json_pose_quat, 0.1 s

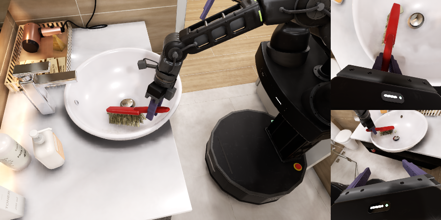R 358 -237 1017, 54 41 -74, 55 -83 -6, 110. L 653 33 871, 30 17 -94, -62 -71 -33, 22. Camera 708 469 1535, -13 -55 -82, -98 20 2
{"right": {"position": [0.358, -0.237, 1.017], "rotation": [0.131, -0.896, -0.259, -0.337], "gripper": 0.110}, "left": {"position": [0.653, 0.033, 0.871], "rotation": [0.136, -0.917, 0.357, -0.113], "gripper": 0.022}}

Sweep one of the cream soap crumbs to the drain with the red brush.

{"right": {"rotation": [0.130, -0.896, -0.259, -0.338]}, "left": {"position": [0.644, 0.023, 0.867], "rotation": [0.111, -0.922, 0.357, -0.102], "gripper": 0.000}}
